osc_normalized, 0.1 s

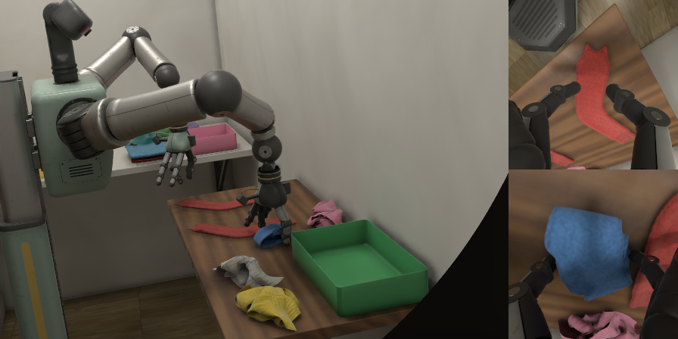R 502 -235 19, 0 0 -100, -25 97 1, 87, tips 0 -53 145, 23 100 131, 0 51 147, -23 101 131. L 362 194 93, 0 -1 -100, 72 70 -1, 30, tips 0 25 145, 23 -103 129, 0 -23 147, -23 -100 131. Base. Camera -3 -1859 686, 27 92 -27, 95 -30 -9

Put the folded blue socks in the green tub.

[0.000, 0.000, -0.007, 0.000, 0.000, 0.000, -0.39, 0.000, 0.000, 0.000, 0.000, 0.000, 0.000, 0.000, 0.000, 0.000, 0.000, 0.000, 0.000, 0.000, 0.000, 0.000, 0.000, 0.000, 0.000, 0.52, 0.000, 0.000, 0.000, 0.000, 0.000, 0.000, 0.000, 0.000, 0.000, 0.000, 0.000, 0.000, 0.000, 0.000, 0.000]
